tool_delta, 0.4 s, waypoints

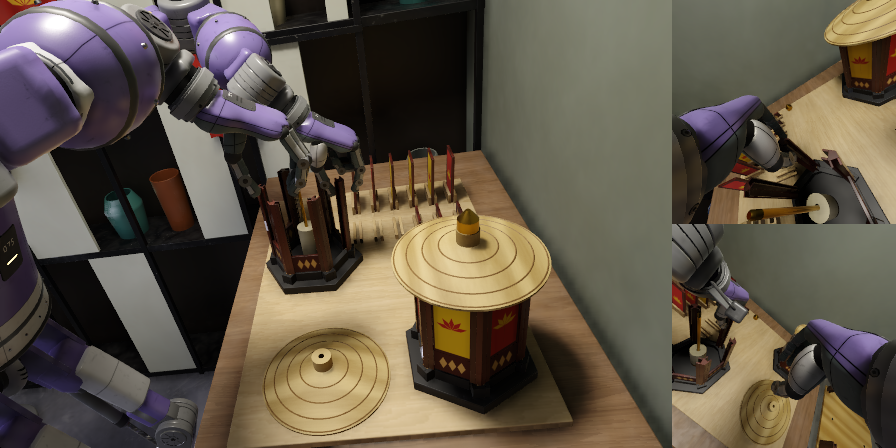R -127 280 552, 0 100 0, 99 0 17, 34, tips 15 22 124, 21 72 125, 4 71 125, -12 72 122. L -46 388 718, 1 100 0, -100 0 -8, 12, tips 17 -29 124, 15 -68 126, 6 -43 74, -10 -40 66. Base. Camera 564, -8 54 84, 99 15 0

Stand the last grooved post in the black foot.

R500500500500500500501t500500500m500500500r500500500 L500500500500500500513t499510501i500494500m499500500r500500500 B500500500
